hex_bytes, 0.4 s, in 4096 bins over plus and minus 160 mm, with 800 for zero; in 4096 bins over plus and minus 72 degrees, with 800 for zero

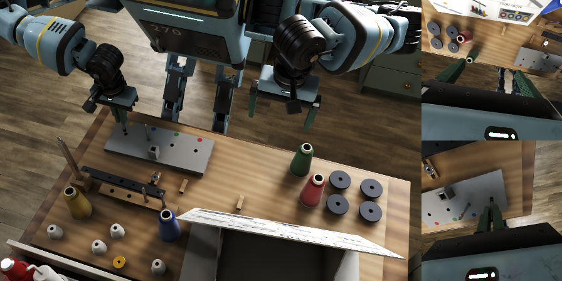R -250 862 692, 0 100 0, -95 0 31, 7. L 149 662 535, -2 100 0, -96 -2 28, 110. Base. Camera 966, 0 81 58, 100 0 0

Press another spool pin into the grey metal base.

7FA7FD8C9800800800FFF800800800800800800000800800800
